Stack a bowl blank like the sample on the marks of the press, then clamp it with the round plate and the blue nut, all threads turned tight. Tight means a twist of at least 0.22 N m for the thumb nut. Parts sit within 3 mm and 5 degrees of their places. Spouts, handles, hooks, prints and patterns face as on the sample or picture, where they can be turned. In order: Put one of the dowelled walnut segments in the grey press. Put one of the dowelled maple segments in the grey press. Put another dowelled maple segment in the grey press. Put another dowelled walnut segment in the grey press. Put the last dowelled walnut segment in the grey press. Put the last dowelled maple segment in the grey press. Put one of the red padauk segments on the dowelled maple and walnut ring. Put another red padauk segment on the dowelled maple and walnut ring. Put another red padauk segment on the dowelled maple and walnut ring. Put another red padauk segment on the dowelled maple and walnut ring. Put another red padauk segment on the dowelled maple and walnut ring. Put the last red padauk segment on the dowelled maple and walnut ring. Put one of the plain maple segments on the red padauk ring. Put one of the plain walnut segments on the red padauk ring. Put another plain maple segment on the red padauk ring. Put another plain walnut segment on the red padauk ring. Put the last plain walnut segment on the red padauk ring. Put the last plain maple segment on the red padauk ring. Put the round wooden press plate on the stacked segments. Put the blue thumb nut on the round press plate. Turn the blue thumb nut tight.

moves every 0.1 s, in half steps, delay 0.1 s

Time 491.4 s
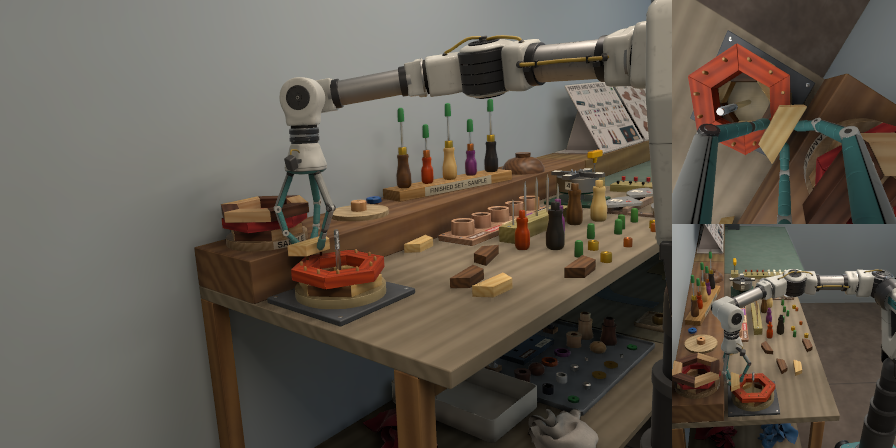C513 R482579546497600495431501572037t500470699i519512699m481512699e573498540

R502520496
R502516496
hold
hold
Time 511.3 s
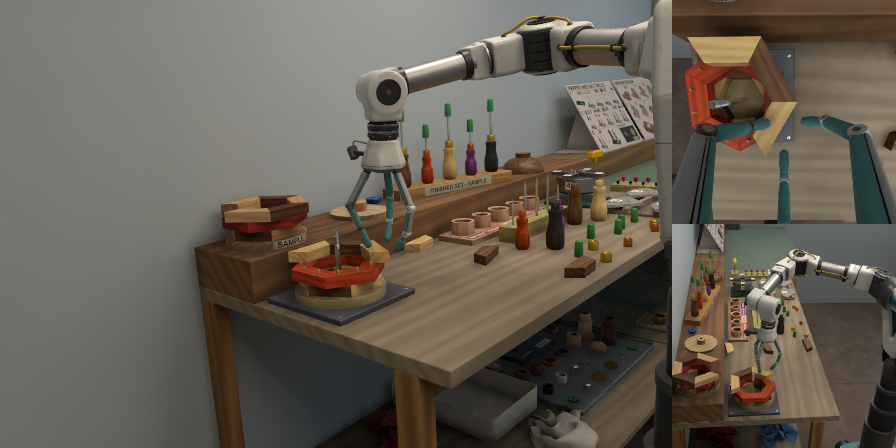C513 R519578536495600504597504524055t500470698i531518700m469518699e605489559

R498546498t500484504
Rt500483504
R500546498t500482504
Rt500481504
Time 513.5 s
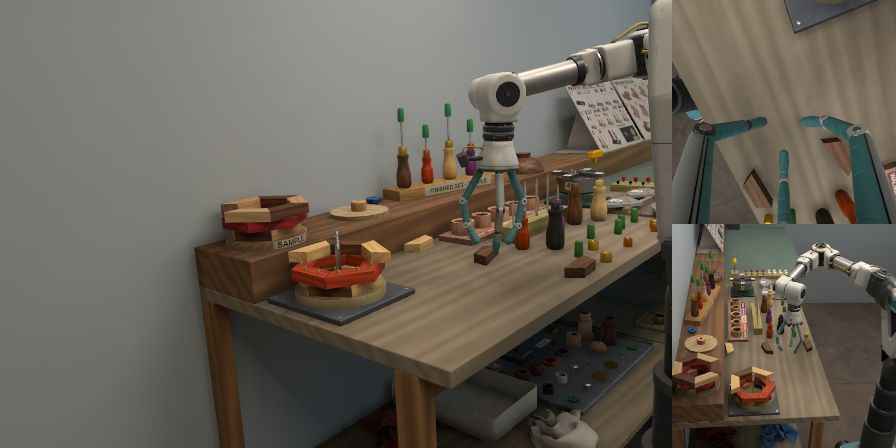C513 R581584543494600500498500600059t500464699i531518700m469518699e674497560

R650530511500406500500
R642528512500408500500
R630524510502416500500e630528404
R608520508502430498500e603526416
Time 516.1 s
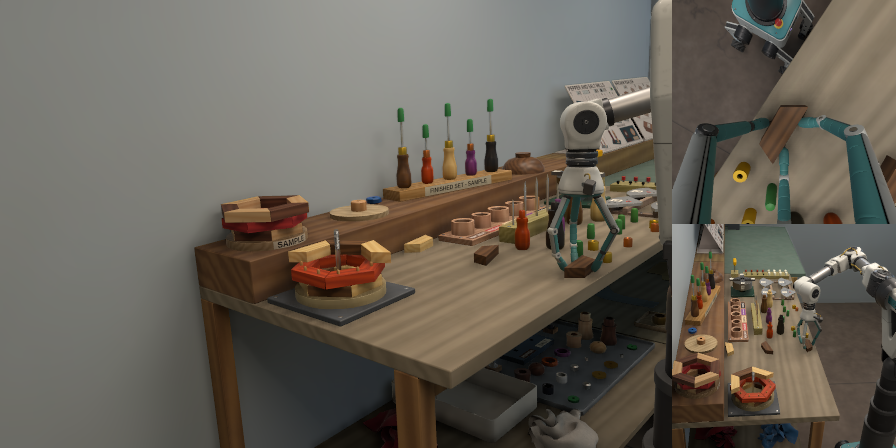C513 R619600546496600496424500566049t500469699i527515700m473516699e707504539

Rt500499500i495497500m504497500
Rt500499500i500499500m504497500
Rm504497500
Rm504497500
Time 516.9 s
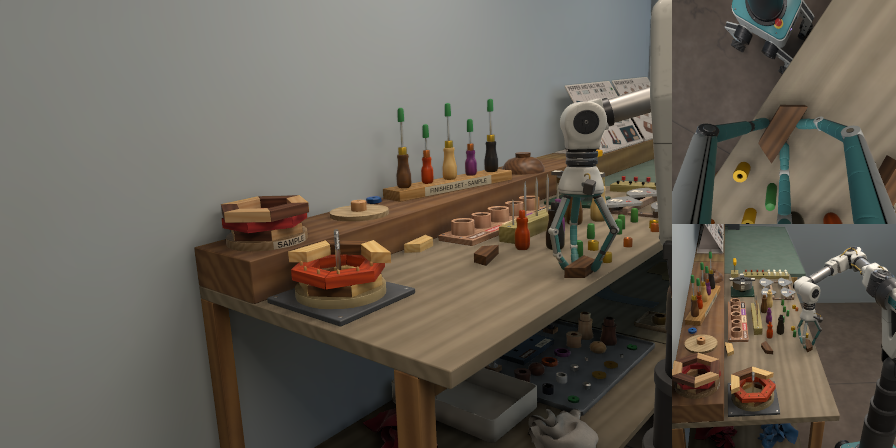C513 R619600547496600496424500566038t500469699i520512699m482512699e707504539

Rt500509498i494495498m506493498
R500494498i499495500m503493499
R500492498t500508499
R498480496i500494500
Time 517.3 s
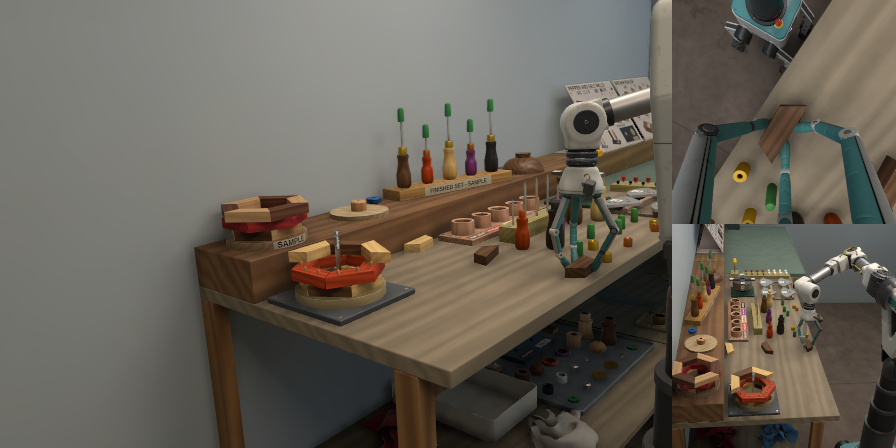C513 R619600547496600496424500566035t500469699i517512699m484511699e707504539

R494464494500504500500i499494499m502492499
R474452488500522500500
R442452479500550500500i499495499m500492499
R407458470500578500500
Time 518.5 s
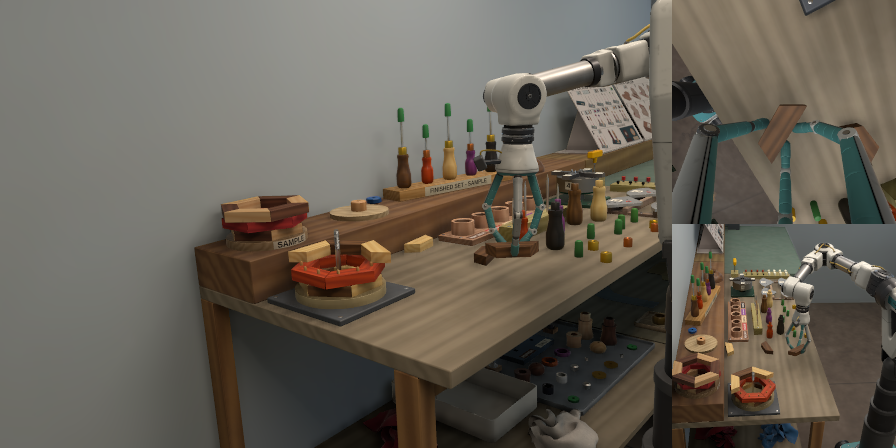C513 R577583535495600502535500594033t500469699i515511698m486511698e658493564

R367464456500614502500i498494499m502493499e340468511
R367464456500612502500
R369464456500612502500
R369462458502612502500i497496498m504495498
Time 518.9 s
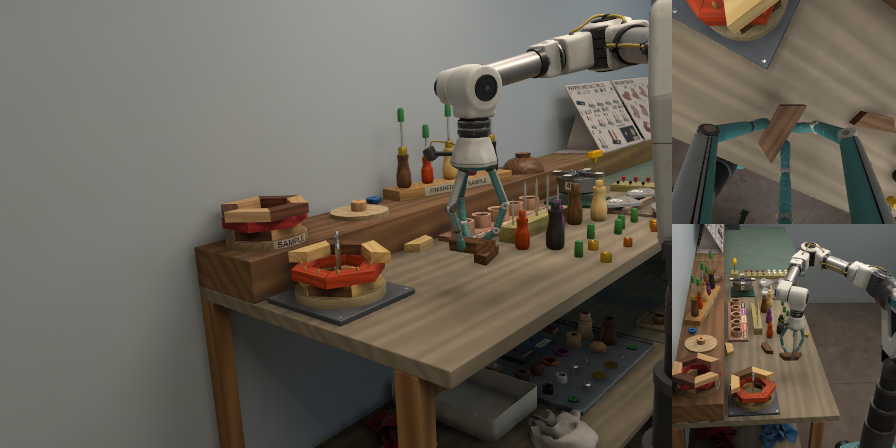C513 R556578528497600504584500555033t500468700i515511698m485511698e631488565

R369462458502614502500
R369468458500614500500e363478462
R367476456500614502500
R369486458500610502500
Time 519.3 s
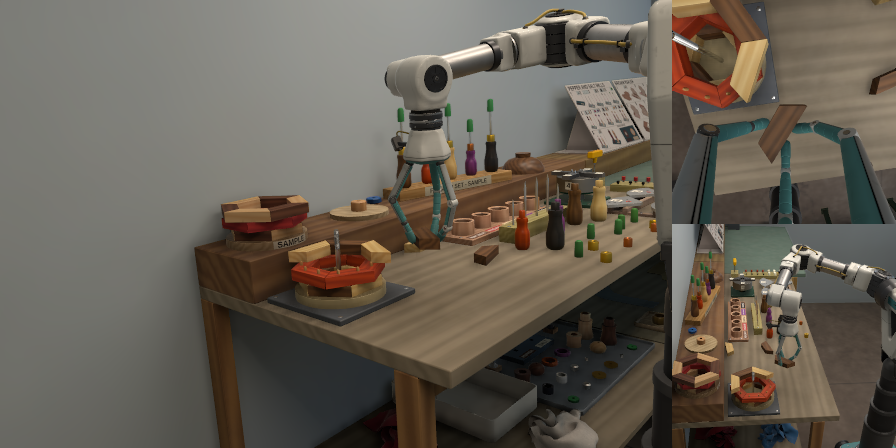C513 R532572521501600505599499486032t500469699i515511697m486511698e607484560

R377494460502604502500
R393500466502592502500
R418508473500572502500
R444510481500550502500
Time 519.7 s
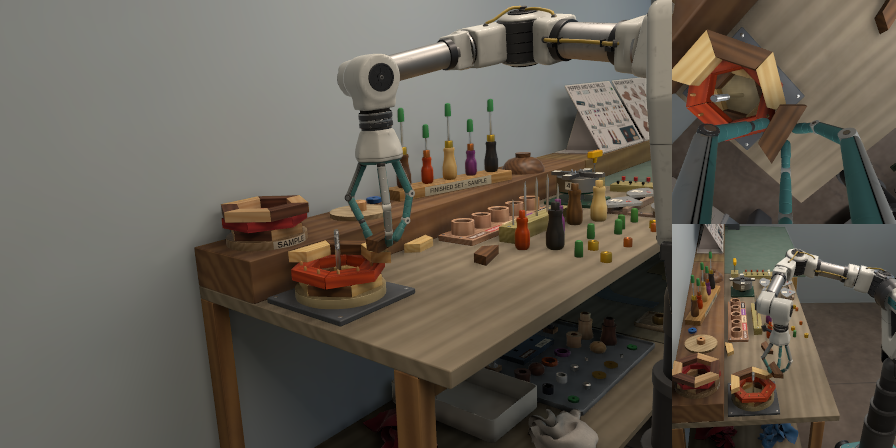C513 R515572516504600505581500441032t500469699i515511697m486511698e589485551

hold
hold
Ri498495500m502494499
hold
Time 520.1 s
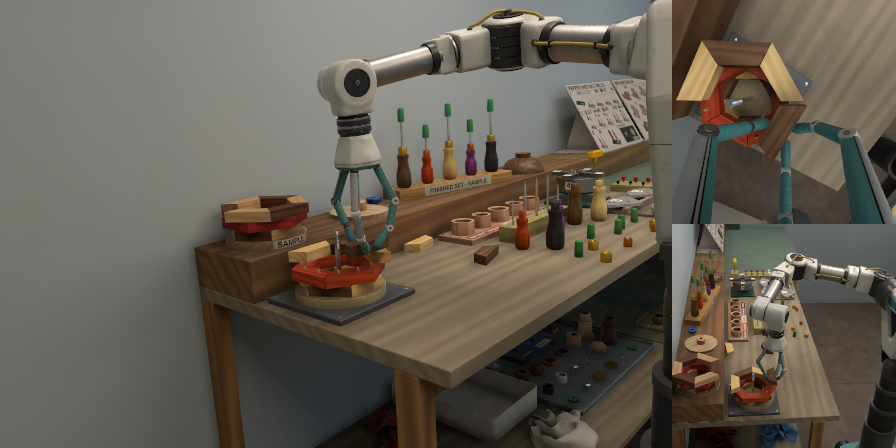C513 R510573515504600504570500429032t500469699i515511697m486511698e586486549

R500498498
R500500496
R502508496504502502500
R504520496506502502500
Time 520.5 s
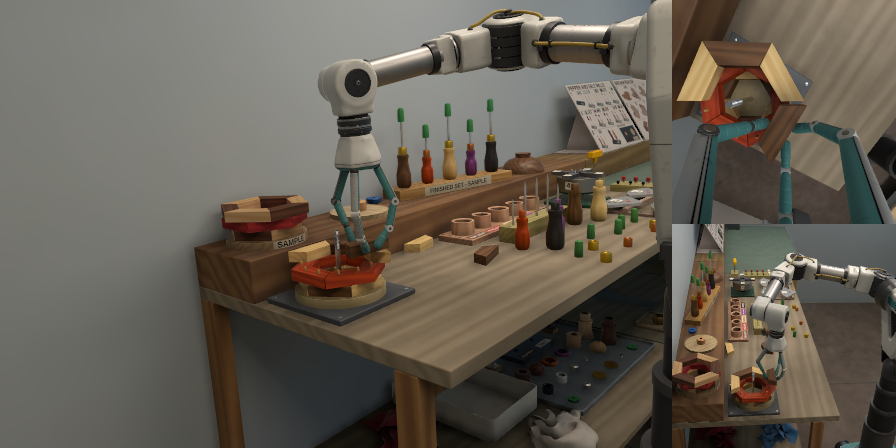C513 R510574515503600504570500429032t500469699i515511698m486511698e586486549

R504526498
R502528500
R500522500502500500500
R500520500
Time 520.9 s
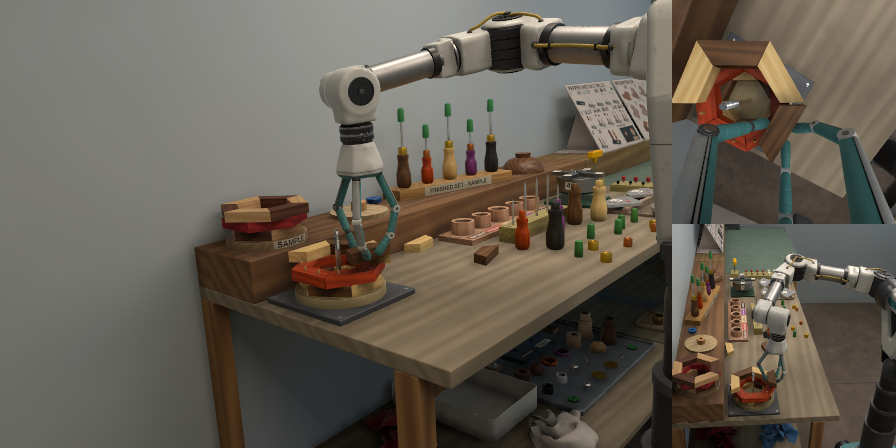C513 R510578515503600506570502428032t500469699i515511698m486511698e586488549

R500520498
R500524498
R500520498
hold
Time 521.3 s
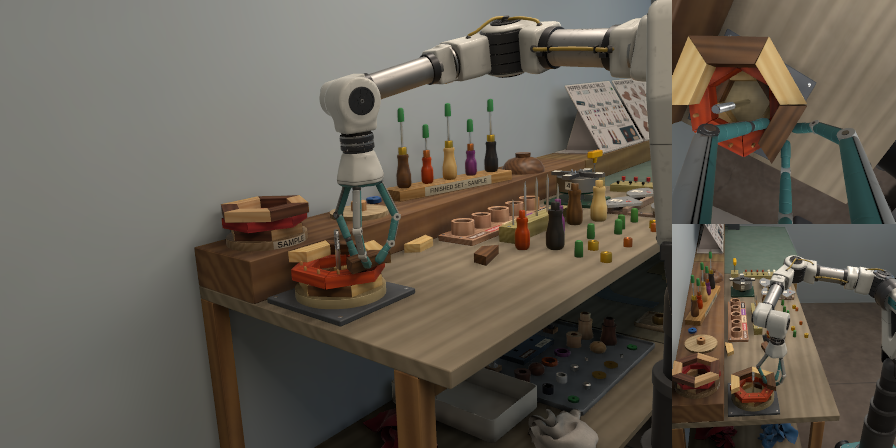C513 R510581515503600507570503428032t500469699i515511698m486511698e585489549

hold
Ri499494498m501493499
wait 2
Rt500504499i499497500m500497500
R500500498t500501500i500500501m501500500
R500498498t500499500i501500500m499500500
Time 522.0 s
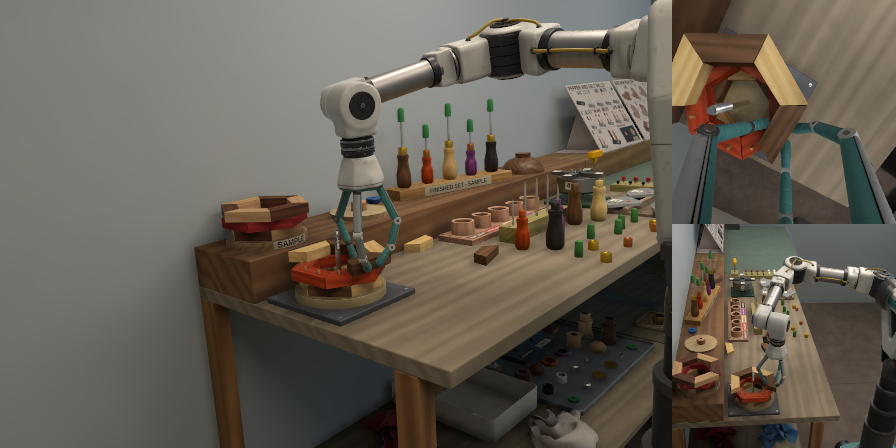C513 R510582515503600507570503428034t500468700i515512698m487512698e585490549

R500492498t500498500i502500500m498500500
R502474498t500498500i503501500m497500500
R508454504t500497500i503501500m497501500
R534446527500496500500t500493500i512506501m488506501e544468523
R567450557500492500500t500495500i512505501m487505501
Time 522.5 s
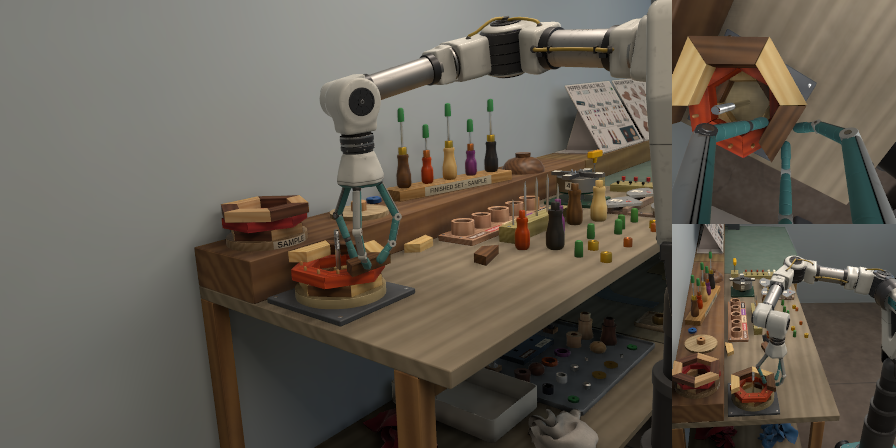C513 R511577516503600507570503429045t500463700i520514698m481514698e587487550

R597464584498488500500t500499500i510504501m489504501
R616480600498488500500t500503500
R624502606498486498500t500503500i502500500m497500500
R624522606500486498500t500502500
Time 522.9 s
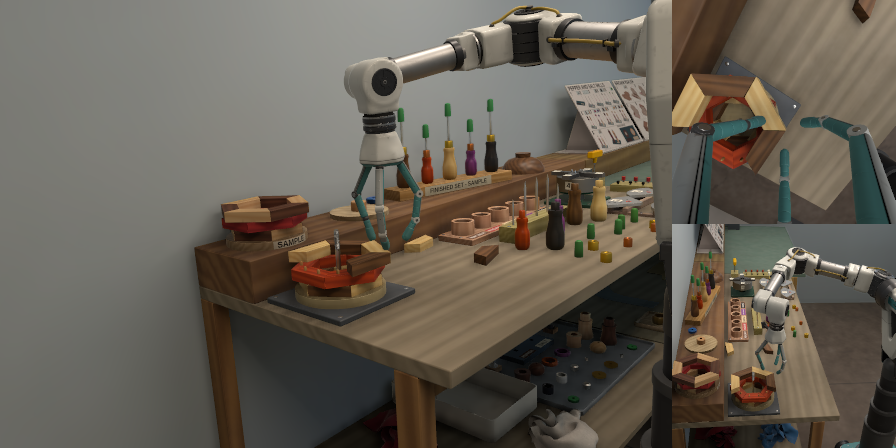C513 R528573532502600506574503433059t500463700i530518699m470518699e608485560

R622536604500486498500i501500500m499500500e639524538
R620542604500486498500e637522528
R620542604500486498500
R622542604498486498500
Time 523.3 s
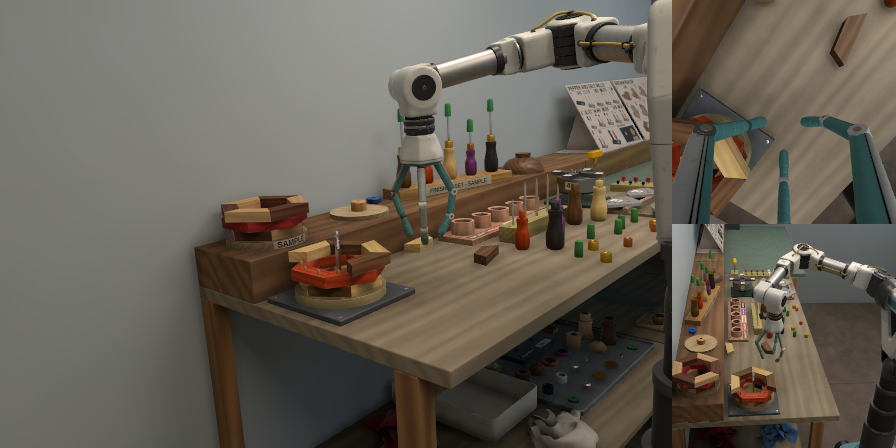C513 R545579547502600506579502439059t500464700i531518699m469518699e631488565

R622542604498486498500
R620542604500488498500
R616542600500488498500e616526490
R608538592500488498500
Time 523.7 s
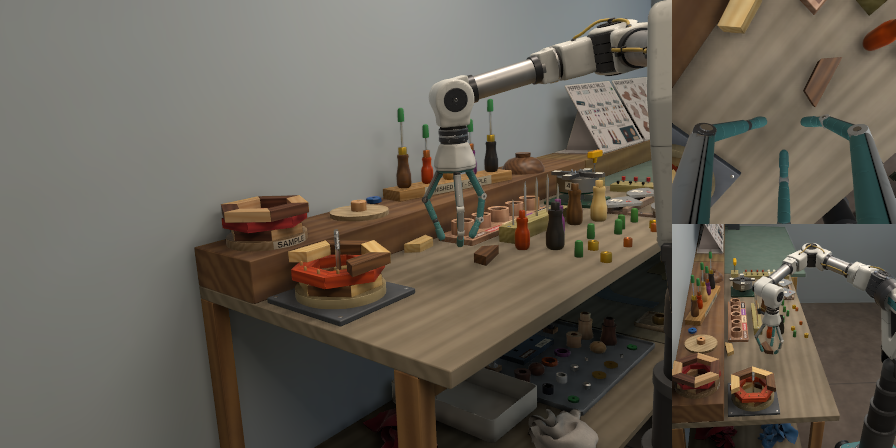C513 R567587567502600505584501446059t500464700i531518699m469518699e652493565

R589532576500490498500
R567522557500492500500
R541512533
R520504516
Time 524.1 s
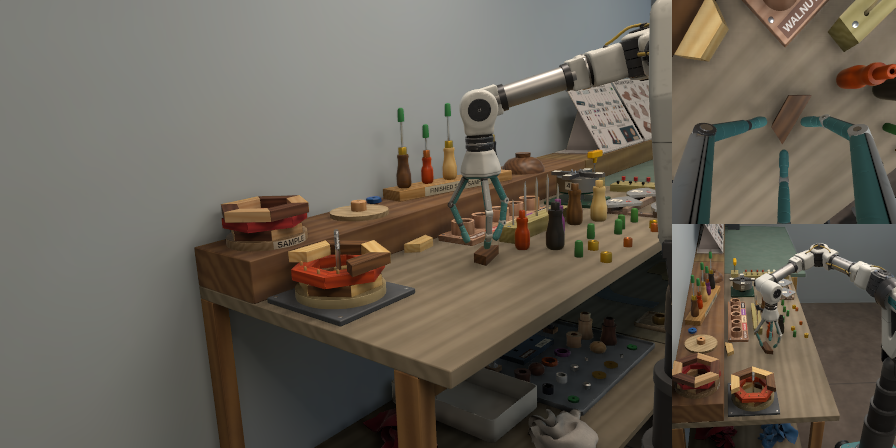C513 R580592578502600504587500450059t500464700i531518699m469518699e664496563

hold
hold
hold
R500514496
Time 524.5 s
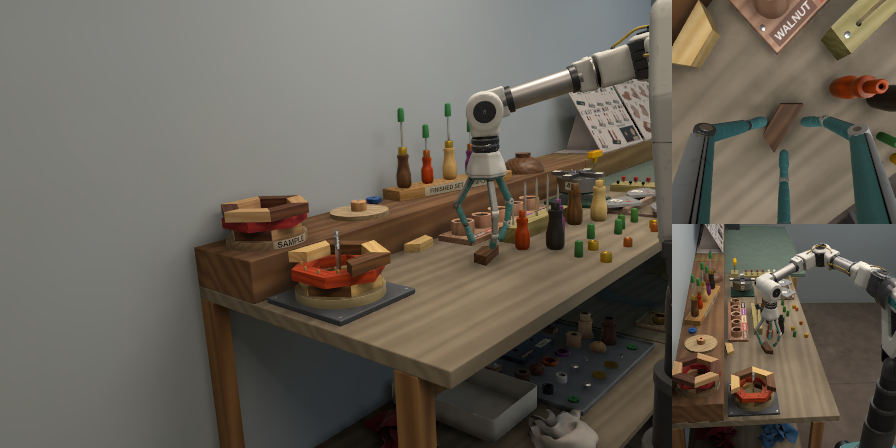C513 R581592579502600504587500450059t500464700i531518699m469518699e664496563

R500530496
R500542496
R500540496
R500526496
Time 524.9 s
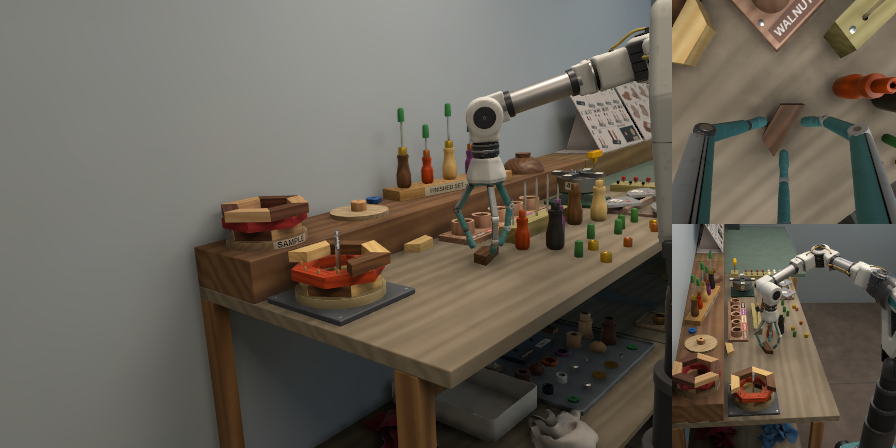C513 R581597578502600504587500450059t500464700i531518699m469518699e663498563

R500512496502500500500
hold
hold
hold
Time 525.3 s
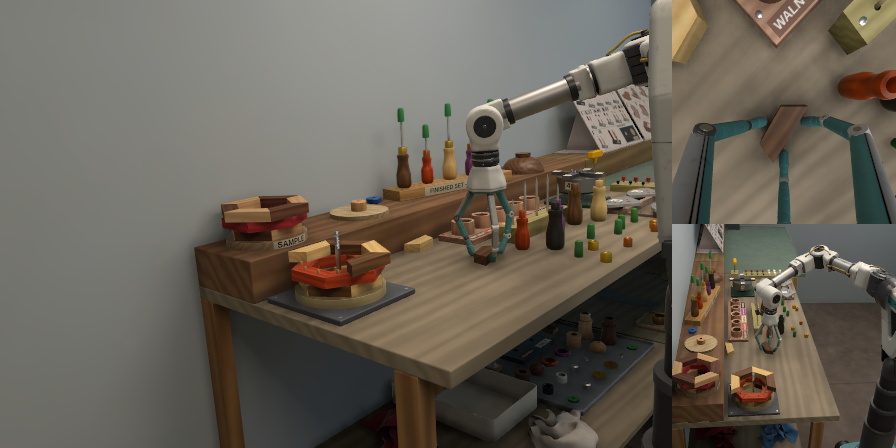C513 R581600578503600505587500450059t500464700i531518699m469518699e662498564

Rt500503500i498499500m502499500
Rt500505500i496498500m504498500
Rt500505500
Rt500505500i496497500m504498500
Rt500505500i496497500m504498500
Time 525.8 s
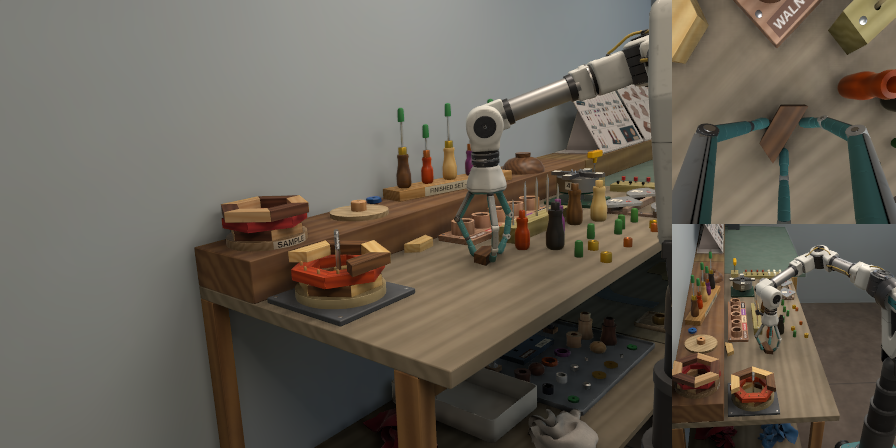C513 R581600578503600505587500450049t500470700i527516699m473516699e662498564

Rt500505500m504498500
Rt500500499i501500500m504497500
hold
Rm504497500
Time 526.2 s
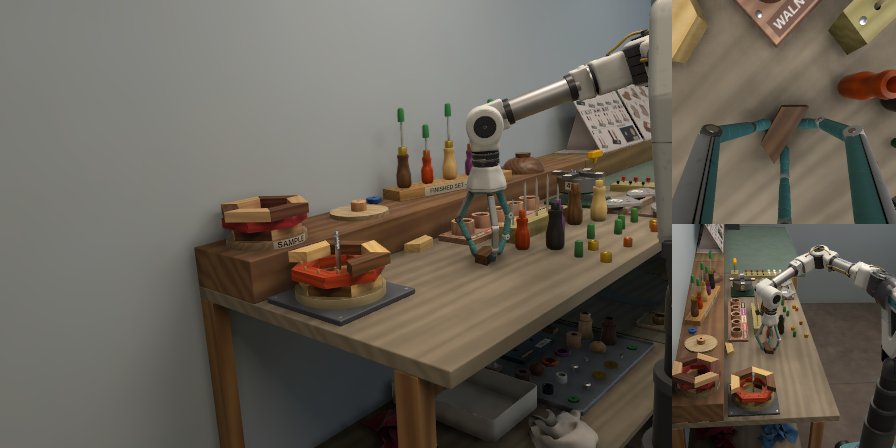C513 R581600578503600505587500450045t500470699i526515699m477515699e663498564

Rt500503499i497498499m502498499
Rt500508499i491495498m506496498
Rt500509499i490494498m507495498
Ri494495499m506494498
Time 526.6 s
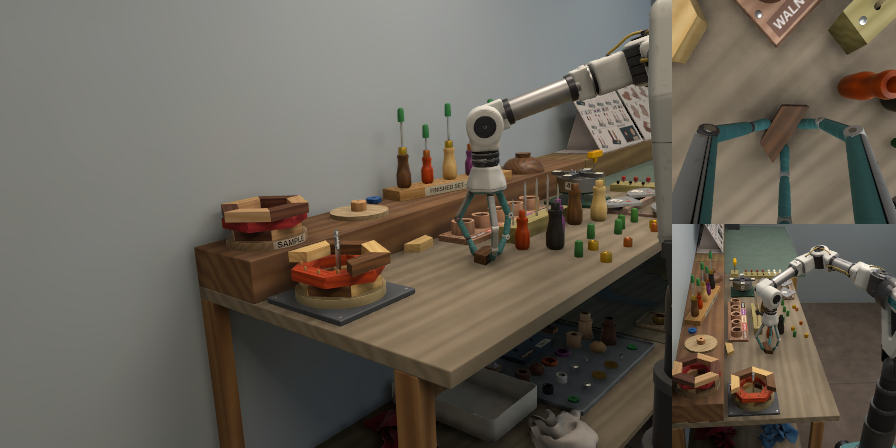C513 R581600578503600505587500450040t500471699i521514698m480514699e662498564

R500496498t500509498i498494499m504493498
Rt500508498i500494499m503493498
R500494498
R500488498m501492499
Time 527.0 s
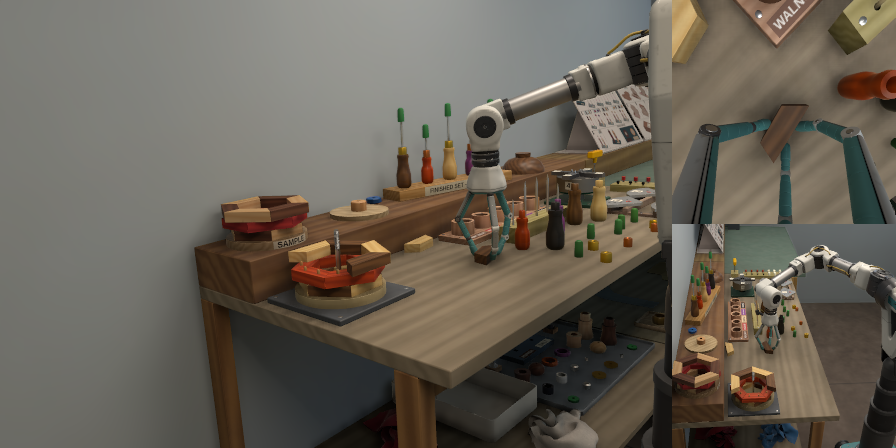C513 R581600578503600505587500450038t500471699i520513698m482513698e662498564

R498472496500502500500
R490456490500506500500
R460444477500526500500e470480507
R425440461500546500500i501494500m501492499e434474513
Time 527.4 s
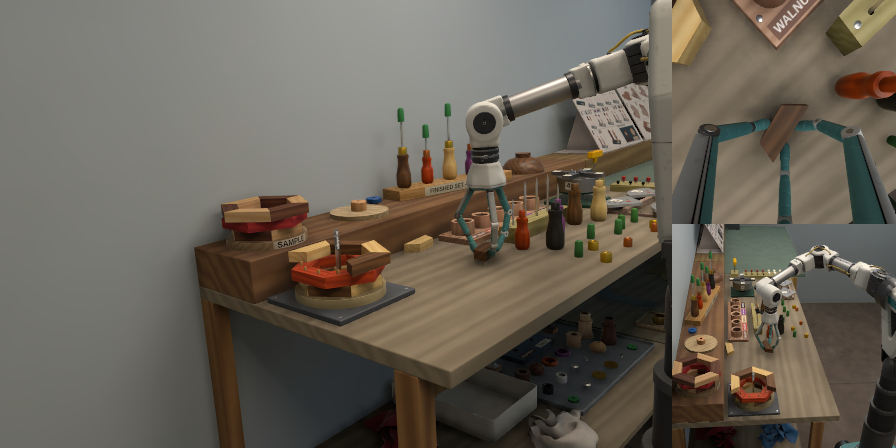C513 R579594578503600505585500447038t500470699i520513698m481513698e662497564

R395440446500566500500
R379440438500576498500
R373440432500582500500
R371440432502584500500
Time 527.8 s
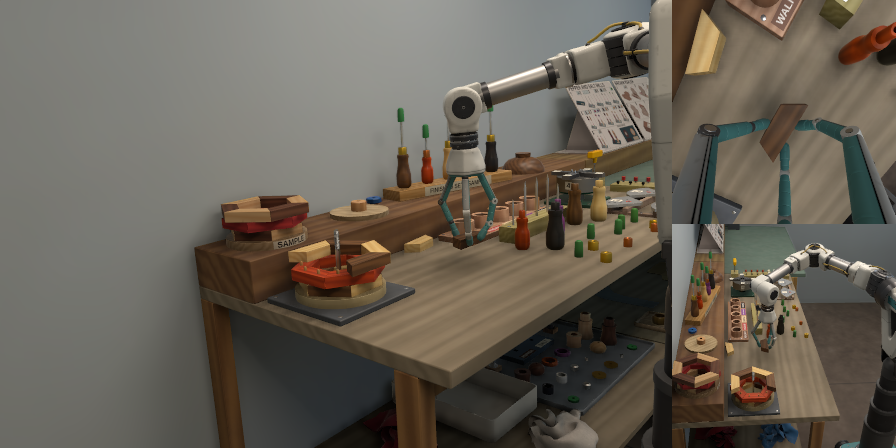C513 R561585569505600503558500418038t500470699i521512699m481512698e644492566

R371440430502584500500
R371440432500584500500
R371440432500584502500e376468478
R371442432500584502500
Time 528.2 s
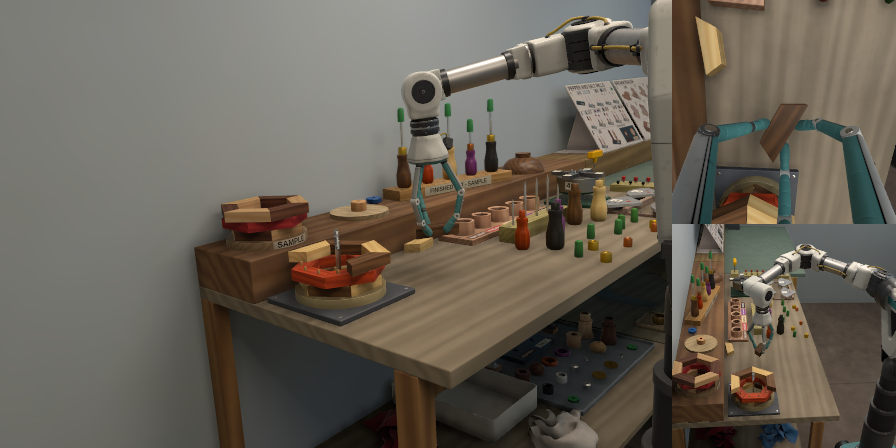C513 R543577559506600501520500402038t500470699i521512699m481512698e623488564

R371444432500584502500
R371448430500586502500
R369450430500586500500
R371452430500586500500
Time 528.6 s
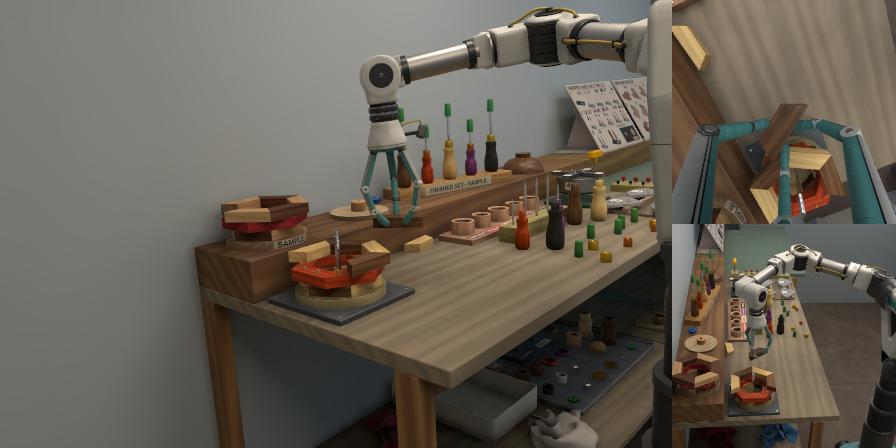C513 R519567547505600498467500406038t500470699i521512699m481512698e603484558

R369454430502586500500
R369458430502586502500
R369474430502586502500
R371498432500586502500
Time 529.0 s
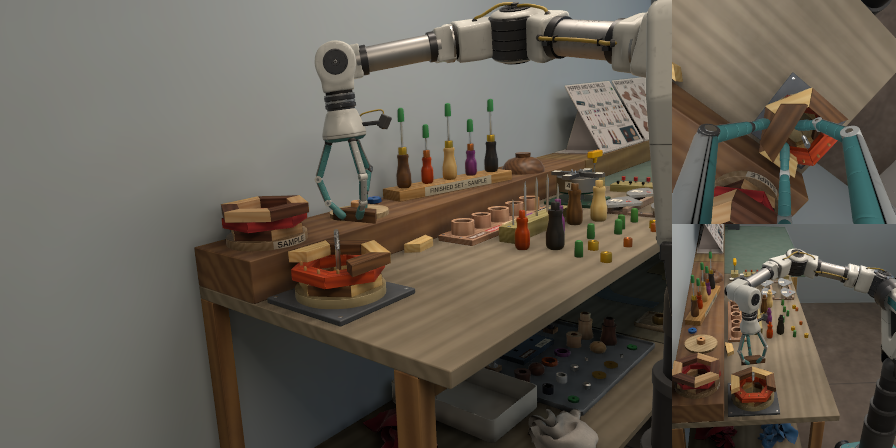C513 R500561538505600496431501428038t500470699i521512699m481512698e583482546

R383530438500578502500
R399556446500568502500
R425564457502552502500
R447558469502536502500
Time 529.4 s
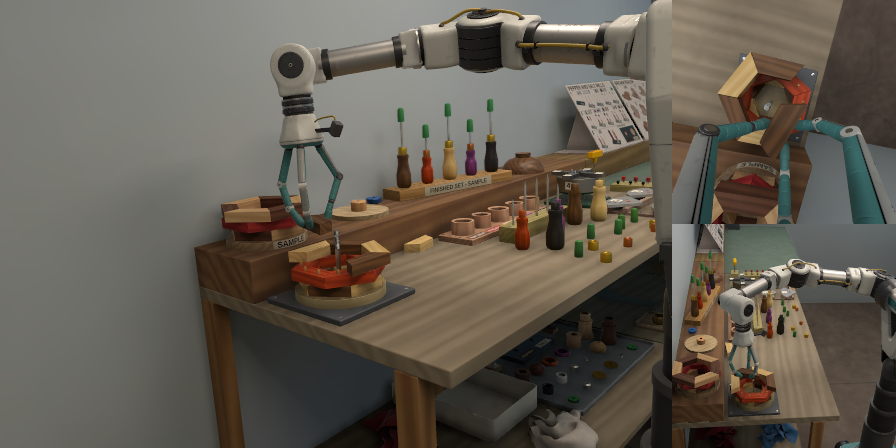C513 R479568527503600494406501467038t500470699i521512699m481512698e567489533

R472538482502520502500
hold
hold
hold
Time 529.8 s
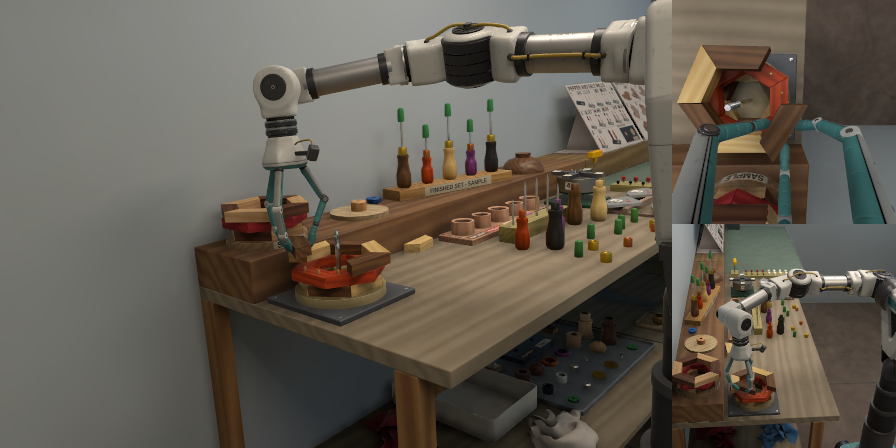C513 R475573525502600495403500475038t500470699i521512699m481512698e564492529

R502498496500500500500
hold
hold
R500508500498500498500
R500518504498502496500
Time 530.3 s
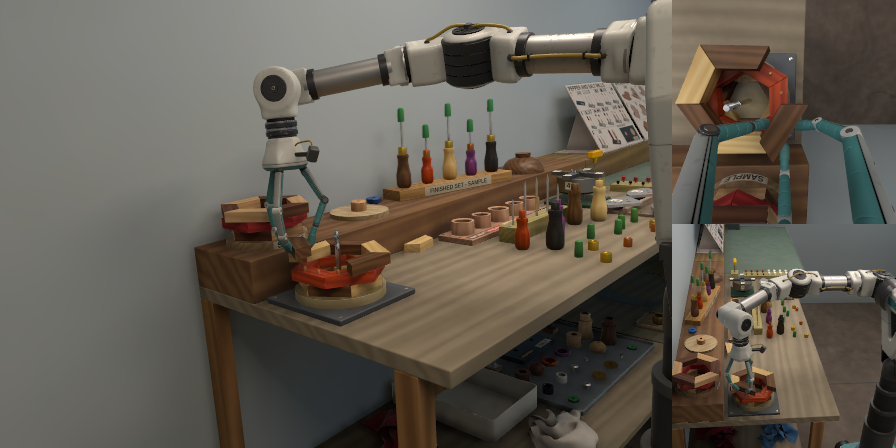C513 R475573525502600495403500475038t500470699i521512699m481512698e564492529

R502526506
R502526504
R502520500
R502518498
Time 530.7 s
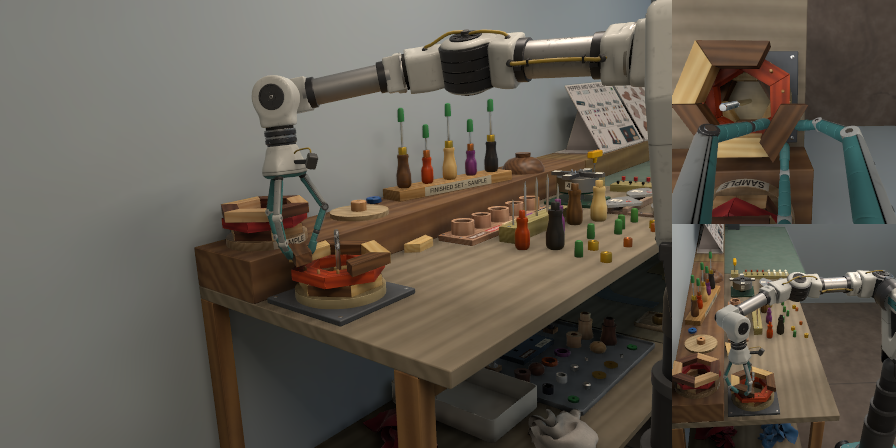C513 R475578527503600494403502476038t500470699i521512699m481512698e562496528

R502522498
R502526498
R502520498
hold
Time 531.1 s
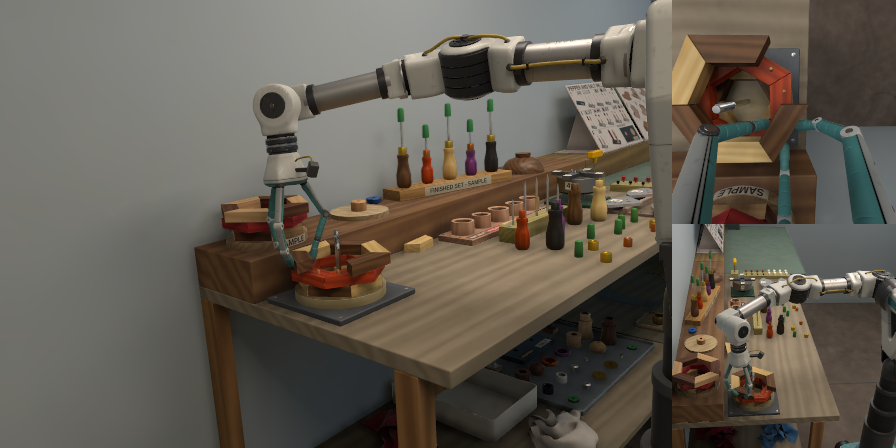C513 R476581527503600494403502476038t500470699i521512699m481512698e562498528

hold
hold
Rt500505499i500497500m500497500
R500502496t500501500i499500500m500500501
R500500496t500499500i501500500m499500500
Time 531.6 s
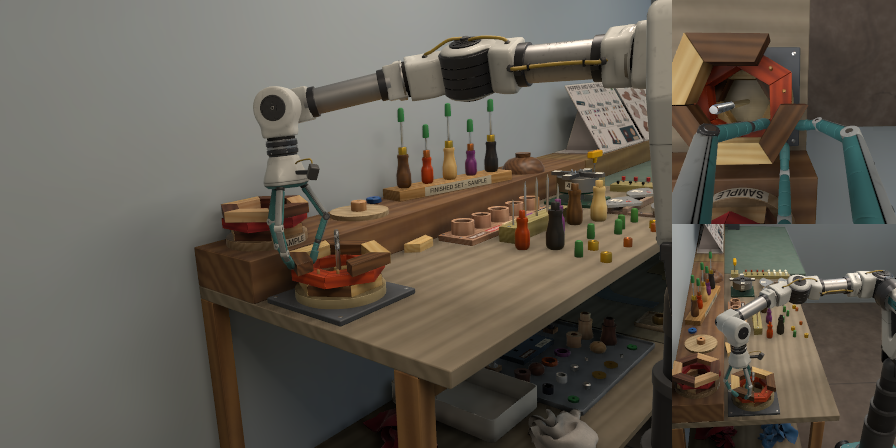C513 R475582527503600494403502476040t500469699i521513699m481513699e562498528

R502494496t500498500i502501500m498500500
R502472498t500498500i503501500m498501500
R506448502500496500500t500498500i503501500m497501500
R524424518500482500500t500495500i507504500m491505500
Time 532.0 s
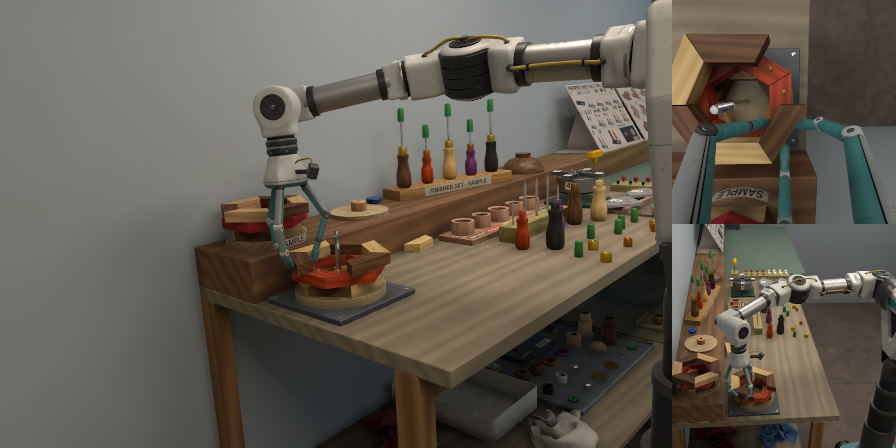C513 R476578527503600494403502475046t500466699i524514699m478514699e562496528

R549410537502466500500t500497500i507504500m491504500
R575410561502448500500t500499500
R593420578502434500500t500501500m497501500
R608450590502422500500e591460580
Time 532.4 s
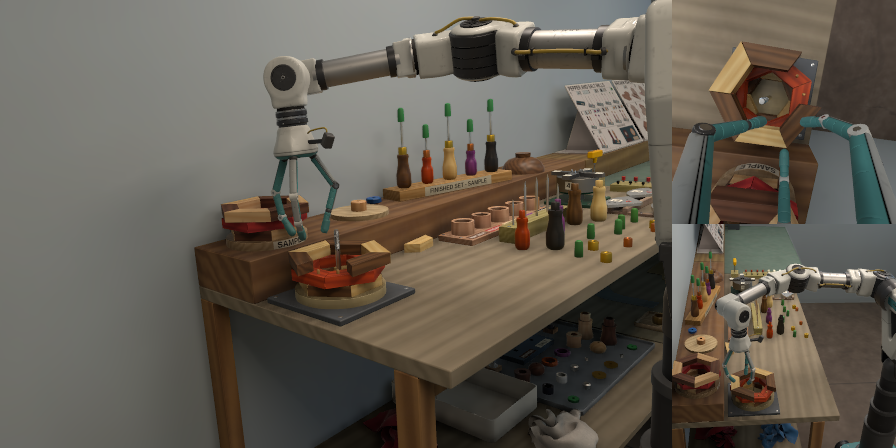C513 R485565535504600496412502453058t500463699i530518699m470518699e572487538

R614484596502416500500e603472580
R618518598504416500500i501500501e605494578
R618538596504416500500m499500501e605510572
R618550594502416500500e605522566
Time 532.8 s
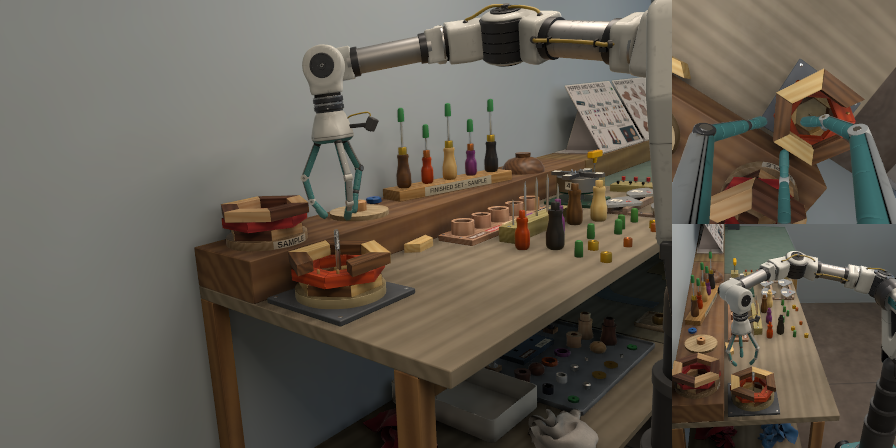C513 R504566552504600500443503418059t500464699i531518700m469518699e590484551

R616554594502416500500
R616554596502416500500
R618554596502416500500
R618554596502416502500
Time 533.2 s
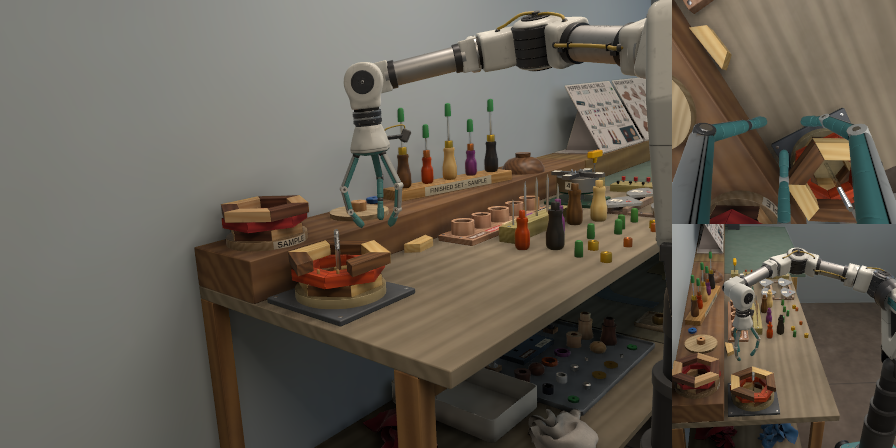C513 R523575568503600503486503401060t500464699i531518700m469518700e608488560

R618552596502416502500
R618552596502416502500
R616552596502416502500e610528518
R612552592500420502500
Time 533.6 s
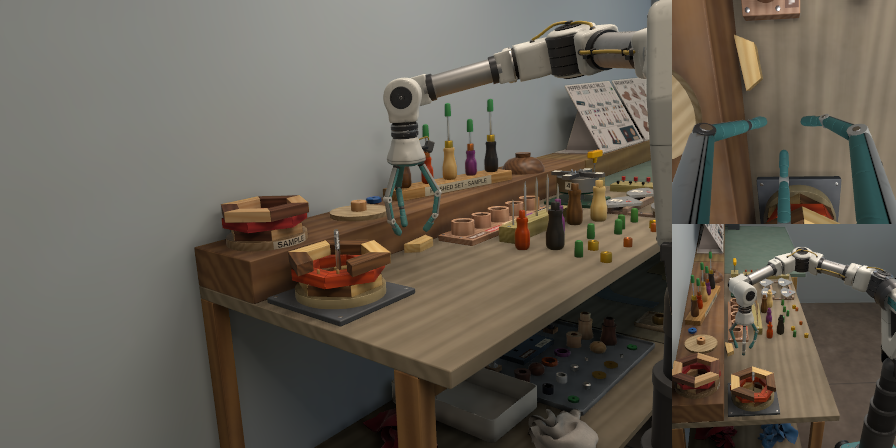C513 R541584585500600504533504406060t500464699i531518700m469518700e628493565

R602546586500426502500
R585540571500438502500
R565528555502452502500
R541516531502470502500
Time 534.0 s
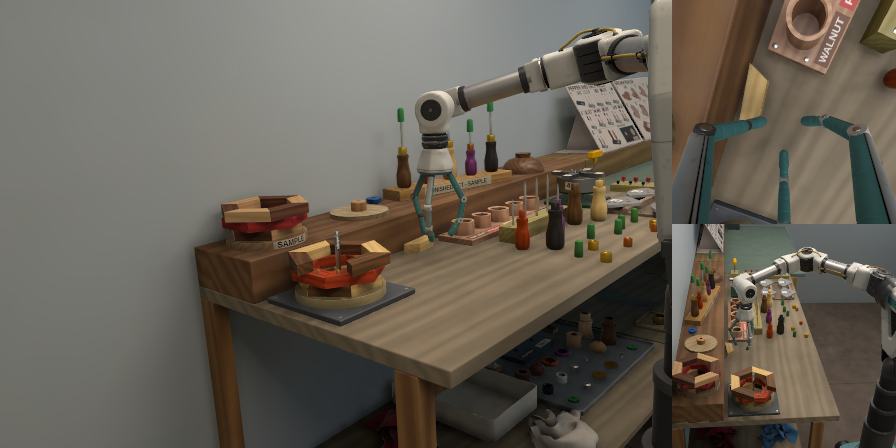C513 R556591598497600503565505424060t500464699i531518700m469518700e640497566

hold
hold
hold
hold
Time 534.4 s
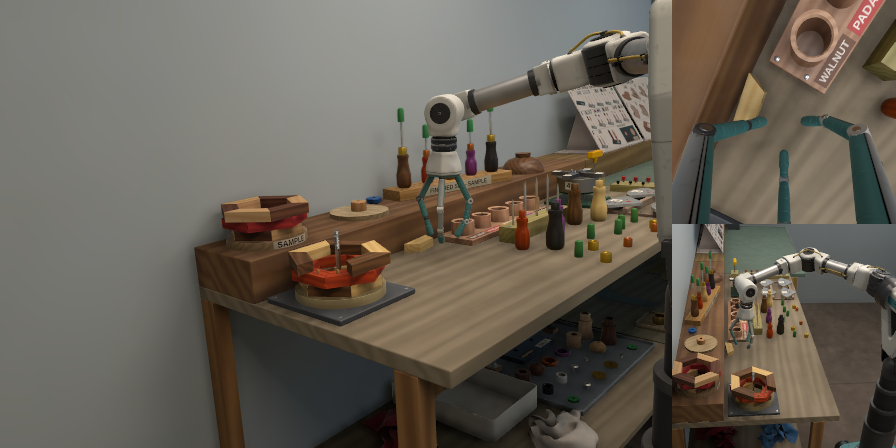C513 R559592600496600504570505428060t500464699i531518700m469518700e643497566

Rt500497500i502502500m498501500
Rt500492500i507504500m493504500
Rt500487500i512507500m488507500
Rt500484500i514508500m486508500
Rt500484500i515509500m485508500
